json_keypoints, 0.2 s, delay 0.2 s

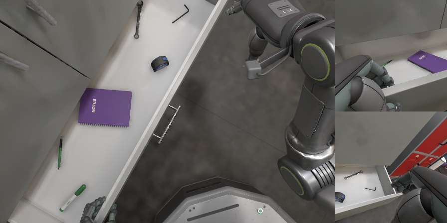R 695 -135 466, 0 0 -100, 100 0 0, 114, tips 18 -13 147, 25 124 148, 5 125 149, -15 125 145, -33 123 122. L 344 348 137, 39 -32 -86, -71 -70 -6, 24, tips 18 -34 148, 25 -75 149, 4 -75 148, -15 -75 145, -33 -75 130. Camera 551 83 948, 6 -3 -100, -27 -96 2
{"right": {"points": [695.3, -134.7, 586.2, 628.0, -134.9, 466.3, 762.2, -134.9, 466.1], "thumb": [17.8, -12.7, 147.0], "index": [25.1, 124.1, 148.4], "middle": [4.7, 124.6, 149.1], "ring": [-14.9, 125.1, 144.7], "little": [-33.4, 122.9, 122.4]}, "left": {"points": [297.0, 386.3, 241.0, 328.7, 332.7, 136.1, 359.6, 363.2, 138.9], "thumb": [18.1, -33.8, 147.5], "index": [25.0, -75.2, 148.9], "middle": [4.4, -75.2, 148.4], "ring": [-15.3, -74.6, 145.0], "little": [-33.0, -74.9, 130.0]}}

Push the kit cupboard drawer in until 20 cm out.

{"right": {"points": [695.1, -134.9, 586.1, 627.9, -135.0, 466.2, 762.1, -135.0, 466.1]}, "left": {"points": [345.9, 434.2, 241.9, 383.4, 386.7, 137.3, 403.8, 407.2, 139.3], "thumb": [22.8, -75.8, 129.2], "index": [24.2, -54.8, 141.2], "middle": [5.1, -66.4, 145.1], "ring": [-14.4, -69.0, 142.9], "little": [-33.0, -73.9, 129.8]}}
